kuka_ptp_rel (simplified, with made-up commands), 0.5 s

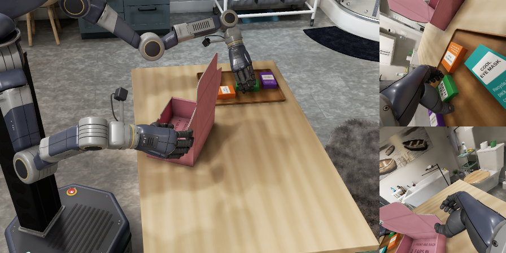R joints 40 37 -21 93 65 -74 34, 582 -207 1060, 20 88 -42, 97 -22 0, 39, tips 15 20 124, 21 74 126, 4 74 125, -13 75 122, -28 77 109. L joints 20 57 19 43 27 -90 -114, 654 357 883, 39 10 -91, -24 97 0, 77, tips 15 -1 125, 21 -93 125, 4 -93 126, -13 -93 122, -27 -93 108. Torso joints 573. Base. Camera 871 -1087 1783, -23 76 -61, 96 29 1

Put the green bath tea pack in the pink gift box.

R: GRIP(39.1)
L: PTP_REL {A1 -0.03, A2 -0.07, A3 0.00, A4 -0.04, A5 0.01, A6 0.11, A7 -0.04}
L: GRIP(66.6)
L: SET_thumb({thumb_x -0.1, thumb_y -4.1, thumb_z 0.3})
L: SET_index({index_x -0.1, index_y 7.3, index_z 0.0})
L: SET_middle({middle_x 0.0, middle_y 5.2, middle_z 0.0})
L: SET_ring({ring_x 0.0, ring_y 6.6, ring_z -0.4})
L: SET_little({little_x -0.5, little_y 9.1, little_z 2.2})
